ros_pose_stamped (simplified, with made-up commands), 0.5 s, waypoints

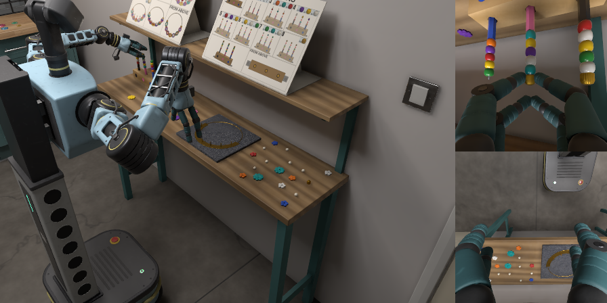R 250 -350 1072, 0 0 -100, 0 100 0, 112, tips 19 -66 131, 19 66 131, -19 66 131, -19 -66 131. L 632 487 972, 82 -28 -50, 32 95 0, 8, tips 18 10 130, 19 -14 131, -19 -6 129, -19 6 128. Base. Camera -330 -1190 1706, 55 60 -58, 74 -67 1
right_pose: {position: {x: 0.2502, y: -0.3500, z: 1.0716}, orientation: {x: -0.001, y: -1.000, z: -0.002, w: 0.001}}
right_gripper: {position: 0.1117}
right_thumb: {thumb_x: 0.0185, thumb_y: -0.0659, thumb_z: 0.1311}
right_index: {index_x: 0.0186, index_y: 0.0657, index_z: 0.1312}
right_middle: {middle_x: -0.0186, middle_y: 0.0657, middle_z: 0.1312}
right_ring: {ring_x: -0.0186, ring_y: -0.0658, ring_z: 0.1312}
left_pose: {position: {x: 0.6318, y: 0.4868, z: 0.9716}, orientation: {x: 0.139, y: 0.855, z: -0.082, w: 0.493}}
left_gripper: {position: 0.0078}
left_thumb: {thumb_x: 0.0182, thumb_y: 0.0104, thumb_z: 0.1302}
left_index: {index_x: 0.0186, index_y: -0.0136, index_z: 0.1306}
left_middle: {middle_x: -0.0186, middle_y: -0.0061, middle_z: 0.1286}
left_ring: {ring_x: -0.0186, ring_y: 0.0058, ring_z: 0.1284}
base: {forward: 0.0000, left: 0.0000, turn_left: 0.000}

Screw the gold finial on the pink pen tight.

right_pose: {position: {x: 0.2507, y: -0.3495, z: 1.0717}, orientation: {x: -0.001, y: -1.000, z: -0.002, w: 0.002}}
right_ring: {ring_x: -0.0186, ring_y: -0.0657, ring_z: 0.1312}
left_pose: {position: {x: 0.6339, y: 0.4825, z: 0.9759}, orientation: {x: 0.266, y: 0.816, z: -0.160, w: 0.488}}
left_gripper: {position: 0.0187}
left_thumb: {thumb_x: 0.0184, thumb_y: 0.0175, thumb_z: 0.1307}
left_index: {index_x: 0.0186, index_y: -0.0207, index_z: 0.1312}
left_middle: {middle_x: -0.0186, middle_y: -0.0137, middle_z: 0.1297}
left_ring: {ring_x: -0.0186, ring_y: 0.0136, ring_z: 0.1296}
base: {forward: 0.0000, left: 0.0001, turn_left: 0.000}
